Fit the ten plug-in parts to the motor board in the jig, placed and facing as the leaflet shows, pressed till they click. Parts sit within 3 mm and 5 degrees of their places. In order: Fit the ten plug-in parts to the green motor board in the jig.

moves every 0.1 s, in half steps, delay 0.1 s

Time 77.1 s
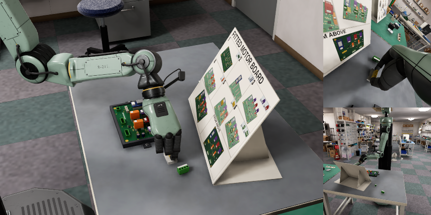C535 R499699475501600500529500404012t520533648i521576650m508552586r487549576e401649522

R500470502m500500496r500500497
R500450502m500500496r500500497
R497436506m500500496r500501497
R483438525m500500496r500501497
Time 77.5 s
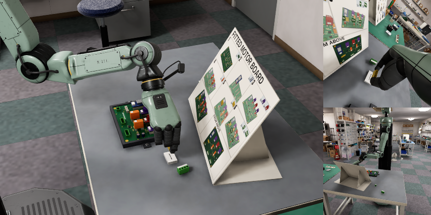C535 R498691476502600500529499404012t520533649i521576650m508552581r487548573e402649522

R469450551
R455472571m500501497r500501497
R449490584500502502500
R446500590
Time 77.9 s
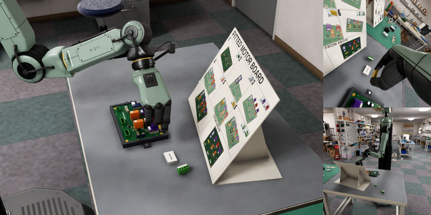C535 R491682488502600500528499404012t520533649i521577650m508553577r486550569e397651525

R446502590m500501499r500502499
R446504590
R444504590
R444502590
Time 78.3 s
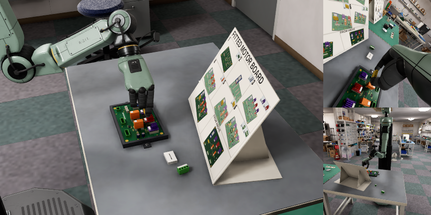C535 R479682507502600499528498404013t520533649i521576650m508554576r486552568e386653530

R446502590501500504500
R446506588
R449514582
R463532562502502502500
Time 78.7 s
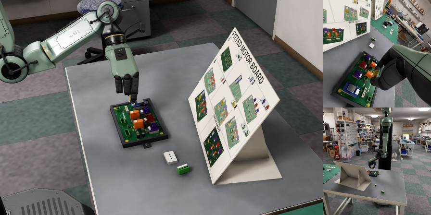C535 R468683527501600499528498404013t520533649i521576650m508554576r486552568e378655531

R477548539
R489550518
R495540505
R498522502
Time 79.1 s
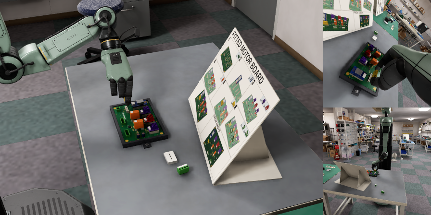C535 R463692534500600499527499404013t520533649i521576650m508554576r486552568e374655531

hold
hold
hold
R500502498502498500500
R501504496
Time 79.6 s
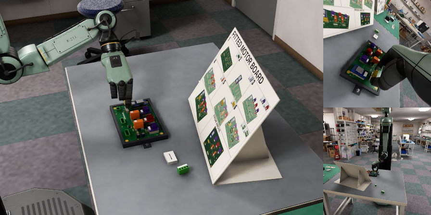C535 R463694534500600499527499404013t520533649i521576650m508554576r486552568e373655531

R500506498502498500500
R500508500
R500508500
R500508500
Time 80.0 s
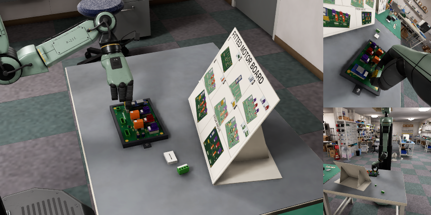C535 R463695534500600501528501404013t520533649i521576650m508554576r486552568e372655530

hold
hold
R500508498500500500500t501511497i502489497r500499500
R498514498t502522493i504479493m500499502r500499501
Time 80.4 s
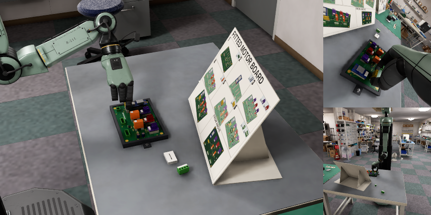C535 R463695534500600501528501404013t520533649i521576650m508554576r486552568e372655530

R496522499t503531489i505470488m500500501
R494528499t503531489i505470488
R494530497m500501499r500500499
R496526499i506469488
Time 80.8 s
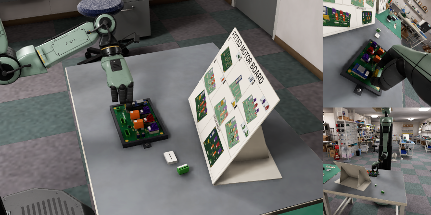C535 R463697534501600501528501404011t520535648i521576650m508554577r486551569e372655530

R498514500
R498506500
R498504500
hold
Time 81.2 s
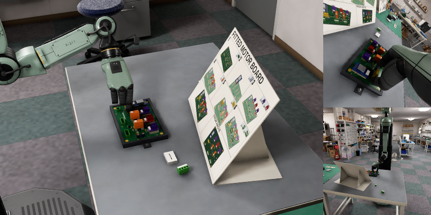C535 R463698534500600501528501404011t519534648i521576650m508554576r486551568e371655530

hold
R498504500t502516496i503484495
R498502500t499500500i500499500
Rt500499500i499500500
R500498500i500501500
R500474502t500500499
R505450505500496500500t500499500i500501500
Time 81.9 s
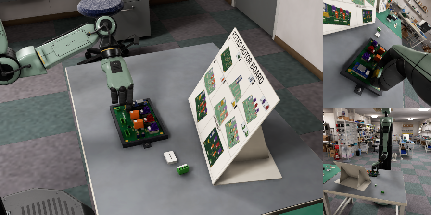C535 R463698534500600501528501404015t519532648i520578650m508554576r486551568e371655530

R526446523500488498500t500496500i499504500m500500501r500500501
R550458541501478496500t500495501i499506500m500499506r500498506
R565480556501470494500m500498509r500497508
R576498566503464492500m500498509r500498508
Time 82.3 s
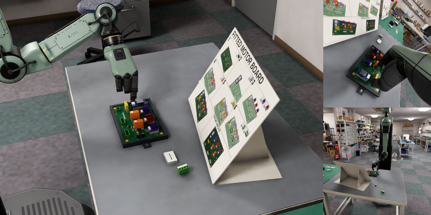C535 R468688538501600501537500407020t519529648i520582650m508554578r487550569e377655532

R577506569505462493500m499500506r500499506
R577506569505462493500r500500504
R578506567505462493500m500500503
R580506567505462493500m500500502
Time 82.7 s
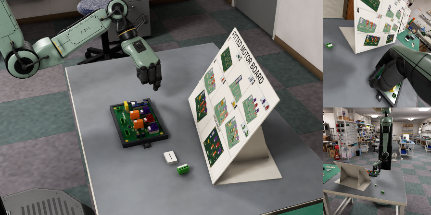C535 R486688553505600504561500421022t519527649i520585650m508553587r487548578e385653537

R580506567507462493500
R580506567507462493500
R578506567507462493500m500500501
R578506567509462494500
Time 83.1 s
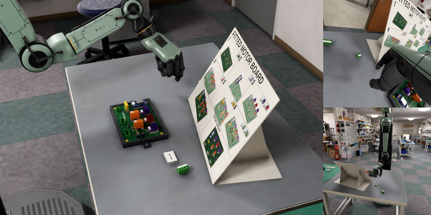C535 R503689568507599509581500441022t519527649i520585650m508552589r487548579e396650542

R580506567509462495500
R582506567509462495500
R582506567509464495500
R578506565509464495500
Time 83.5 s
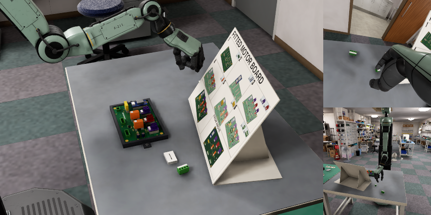C535 R521691583505599516594501467022t519527649i520585650m508552590r487548579e409645546

R571506559509466495500
R562504550509470497500
R548502537507478497500
R532502526505486497500
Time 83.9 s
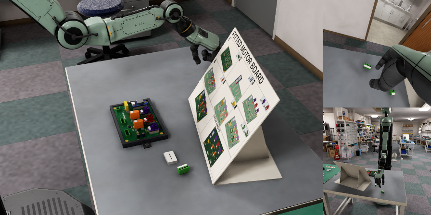C535 R536692596501598522600501492022t519527649i520585650m508552590r487548579e425635551

R514502513
R506500503502498498500
hold
hold
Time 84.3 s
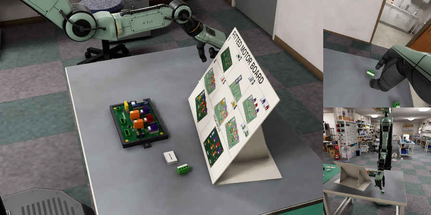C535 R541692600501597524600500499022t519527649i520585650m508552590r487548579e430631552

R510510510t500503500i500498500
R521518518500502502500t500506500i500494500
R520524516
R510530510t500502500i500498500
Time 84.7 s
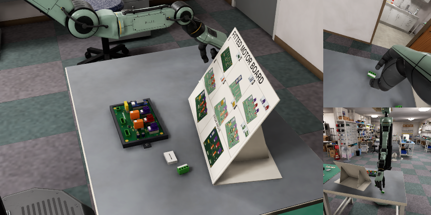C535 R543694602500597524600500499018t519530649i520583650m508552590r487548579e433628553

R503528505t500508498i501492498m500500499r500500499
R500522500t500501500i500498500m500501500r500500501
R500514500t500504499i500495499r500500501
R500504500t501511497i502489497m500500497r500501497
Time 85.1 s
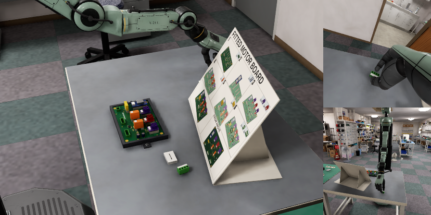C535 R545700603500597524600501499008t520536648i521576649m508552589r487548579e437624555

Rt500501500i500499500m500499500r500501500
Rt500496501i499505501m500500501r500500501
Rt500494502i499507502
R500502500t500501500i500499500m500501500r500499500
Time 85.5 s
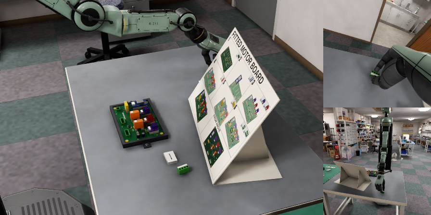C535 R545700603500597524600500498006t520538648i521574649m508552589r487549579e437624555

R500504500t500507499i501493499m500500496r500500497
R502504500t500503500i500498500m500499500r500499500
Rt500503501i500497501r500500501
R500500500t500499500i500501500m500500502
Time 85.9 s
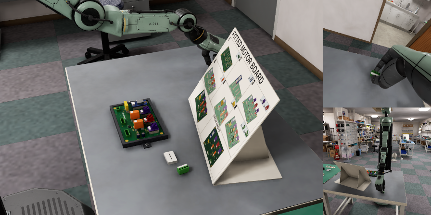C535 R545701603500597524600500498003t520540648i521572649m508553587r487548578e437624555

Rt500505499i501494499m500500498r500501498
Rt501509497i502491497m500500496r500500496
Ri501492498
Rm500500496r500500497
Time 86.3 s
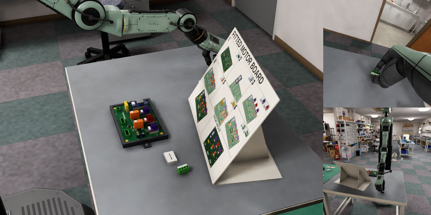C535 R545701603500597524600500498002t520541648i522571650m508552587r487549577e437624555

R500492500m500500496r500500497
R500478500m500500496r500500497
R498456500m500500496r500501497
R498436498m500500496r500501497
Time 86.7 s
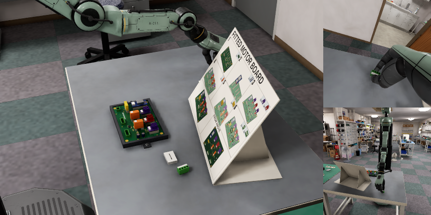C535 R545699603500597524600500498001t520541648i521571650m508552582r487548573e436624555

R488436488
R474448473500498500500m500501497r500501497
R461464459
R447480442500496500500
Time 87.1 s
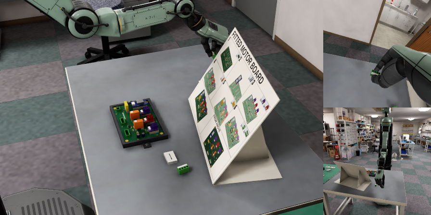C535 R542686600501597524600499499001t520541648i521571650m508553578r487550570e431630552

R436494428500494500500m500501498r500502498
R428502422500494500500
R429502420
R429504420500494502500
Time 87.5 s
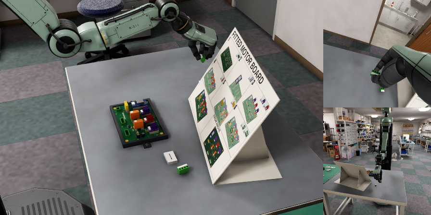C535 R529683586502597524600498502002t520541648i521571650m508554576r486552567e416642543

R429504420500494502500
R429502418500494502500
R429502416500494500500
R429502416500494500500
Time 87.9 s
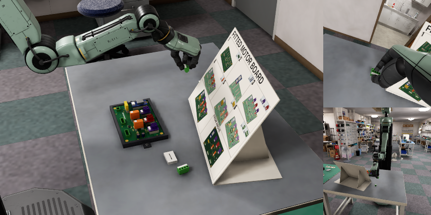C535 R513683569501597524600498505002t520541648i521571650m508554575r486552567e400650534

R431502417500494502500
R434502415500494502500
R436504414500494500500
R436504412500494500500
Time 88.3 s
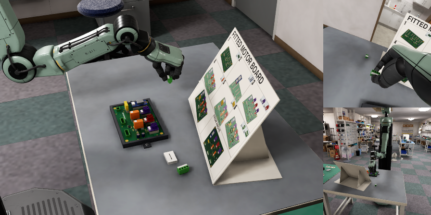C535 R498683551501597524599497510002t520541648i521571650m508554575r486552567e385654529

R439502410500494502500
R443502409498494500500
R443502407498494500500
R443502407500494502500
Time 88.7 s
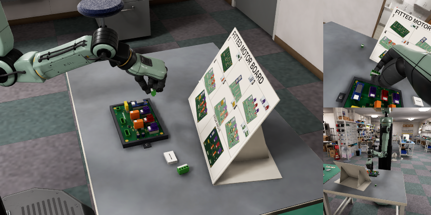C535 R484683531501597525599495514002t520541648i521571650m508554575r486552567e374655527

R445502407500494502500
R447506407500494500500
R451512412498494500500
R461532432
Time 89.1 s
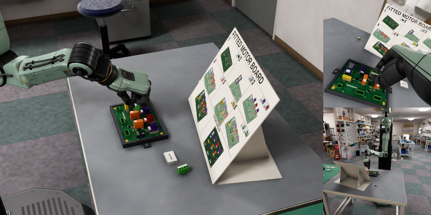C535 R472683512501597525598494518002t520541648i521571650m508554575r486552567e371655527

R475550457500498502500
R487552479500498502500
R495540493
R498522498
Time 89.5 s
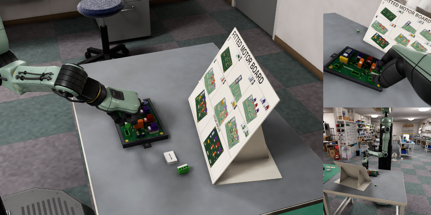C535 R466692501501597525598494521002t520541648i521571650m508554575r486552567e370655528

R500508498
hold
hold
R498500500500500498500
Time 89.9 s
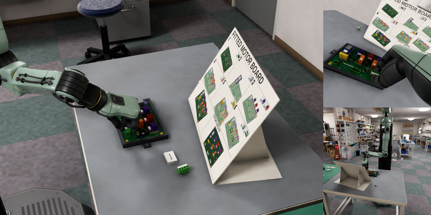C535 R466695501500597525598494521002t520541648i521571650m508554575r486552567e370655528

R498502500501500496500
R498504498
R498508500
R500508500
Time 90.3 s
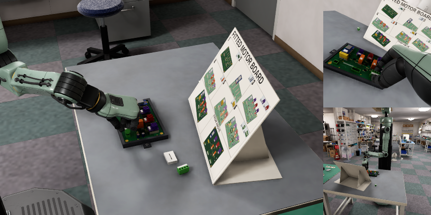C535 R466696501502597525598493521002t520541648i521571650m508554575r486552567e369655528

R500508500
hold
hold
R500508500t501509498i502489497m500500501r500499501
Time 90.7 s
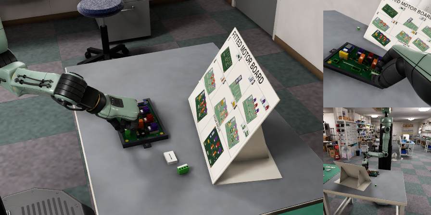C535 R466696501502597525598492521002t520542648i521571650m508554575r486552567e369655528

R500512502t502518495i504481493m500499502r500499502
R498520502t503526490i505474488
R495526503i504474488r499500500
R495528503t502526490m500501499r500501499
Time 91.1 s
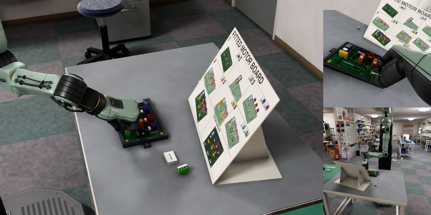C535 R465698501503597525598492521000t520542648i521570649m508553577r486551569e369655528

R496524501t503526490i505474489
R498518502
R500514502
R500514502
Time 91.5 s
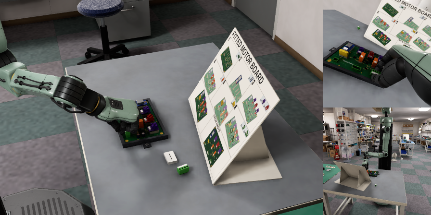C535 R465698501503597525598492521000t520543648i521570649m508554576r486552568e369655528

hold
hold
R498508502t501513496i502486496
R498502502t500499500i500499500
R500502502i500500499
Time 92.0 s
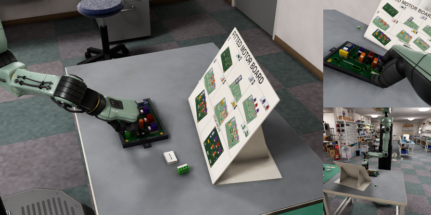C535 R465698501502597525598492521001t520543648i521571650m508554576r486552568e369655528

R500498502i500500499
R499474504t501500500i500500499
R505448509498504500500t500499500i500501500
R523446530498516498500t500495500i499504500m500500501r500500501
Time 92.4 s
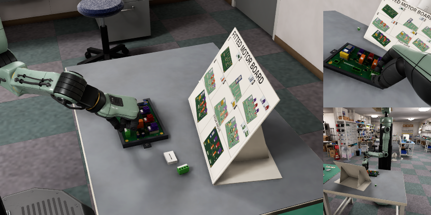C535 R466694501502597525598493520003t520541648i521572649m508554576r486552568e369655528

R539460556498530498500t500493501i499506501m500501504r500498505
R545480565498534500500i499505501m500498508r500497508
R547496565498534498500t500496500m500496507r500497508
R546506563496534497500i500502500m499499507r500499506
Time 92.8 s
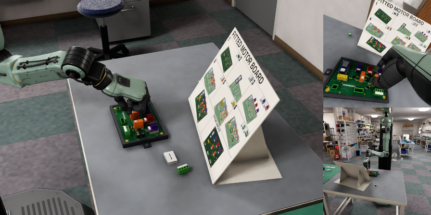C535 R474687513507597522600493499012t520534649i520578650m509553582r487549574e365655531

R546506561496534497500i500501500m499500506
R544504561497534495500m500501504r500500502
R544504563496534497500m500500503
R546506563498534498500
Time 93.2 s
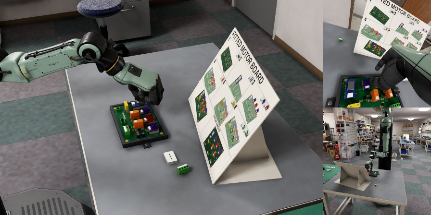C535 R484688526513598516596491474014t520533648i520580650m508552588r487549579e363655530

R548504563498534498500r500500501
R549506566496534499500
R554506573496538499500
R557506577496542499500
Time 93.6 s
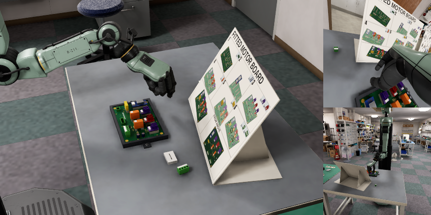C535 R495689540517598509586490450014t520533648i520580650m508552589r487549580e372655529

R559504580496542499500
R559504580498542500500
R554504573498538502500
R548504563498534502500
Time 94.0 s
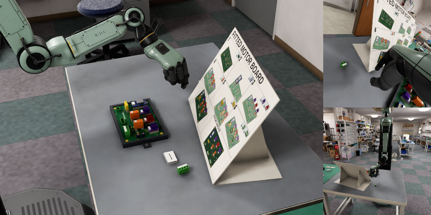C535 R509691556520598501565488425014t520533648i520580650m508552590r487549580e393651539

R542502558498530502500
R538502551498526502500
R535502545500524502500
R533502542500524502500
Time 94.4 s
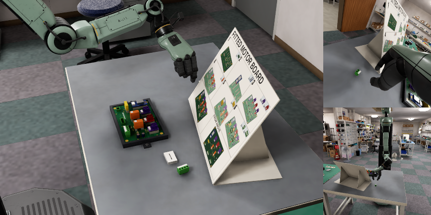C535 R518692568518598494547486413014t520533648i520580650m508552590r487549580e412642553

R530502540500520502500
R526502535500516502500
R517500521500512500500
hold
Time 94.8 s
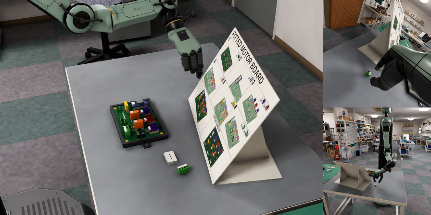C535 R524692576516598491534486407014t520533648i520580650m508552590r487549580e426630563

hold
hold
R512510492t500499501i500499500
R523520486
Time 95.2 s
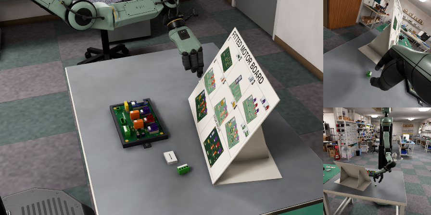C535 R524692576516598491533486406014t520533648i520580650m508552590r487549580e428628565

R521526487t500506499i501492498m500500499r500500499
R514526492500500500500t500502500i500498500m500501500r500499500
R505526495t500506499i500495499r500500499
R502522498t501512497i501490497m500500497r500500497
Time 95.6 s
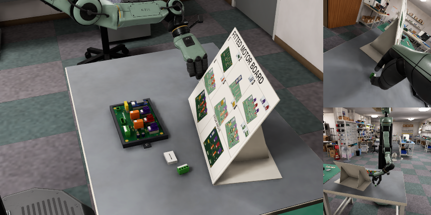C535 R528698574516598491533486406009t520535648i521576650m508552589r487548580e432624565

R500514500t500499500i500502500m500500501r500500501
R500504500m500500501r500500501
Rt499493502i499508502r500500502
Ri499503501
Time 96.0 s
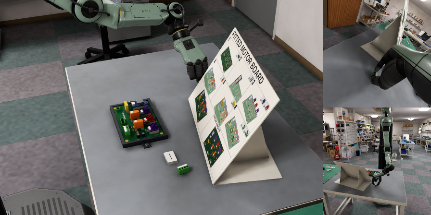C535 R528700573516598491532486406009t520536648i521576649m508553590r487548579e434622566

Rt500501500
R500502500t500506500i500495500
R500504500t500507500
R500504500i501494500
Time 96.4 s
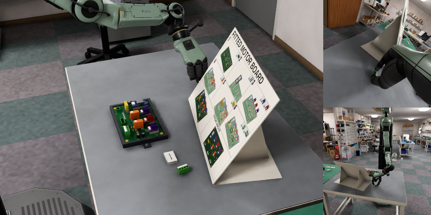C535 R528701573516598491532486406008t519537649i521576650m508553590r487548580e434622566

Rt500505500i501495500
Rt500505500i501495500
Rt500503499i500497499
Rt501506498i501494498m500500498r500500498
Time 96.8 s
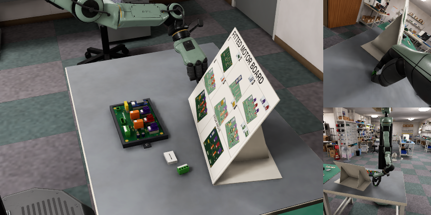C535 R528701573516598491533486406002t519541650i521572651m508553590r487548580e434622566

Rt501509497i501491497m500499496r500500496
hold
R500492500t501510497i501491497m500500496r500500496e504488503
R500478500m500500496r500500497e504474503
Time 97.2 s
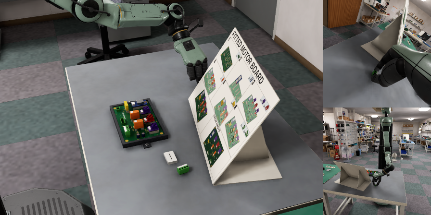C535 R528701573516598491533486406001t519542649i521571650m508552586r487548576e434622566

R500464500m500500496r500500497e504460503
R500454500m500500496r500501497e502456500
R500444500e498460500
R498444500m500500496r500501497e496462497
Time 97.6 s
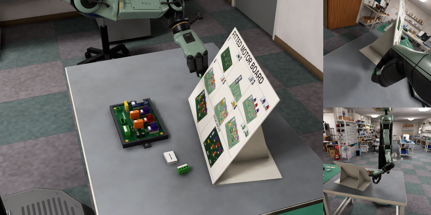C535 R528692574516598491532486406001t519542649i521571650m508552581r487549572e434614566

R498450500e498458500
R500456500m500500497r500501497e502454502
R500458500e504454503
R500458500m500501498r500501498e502454502
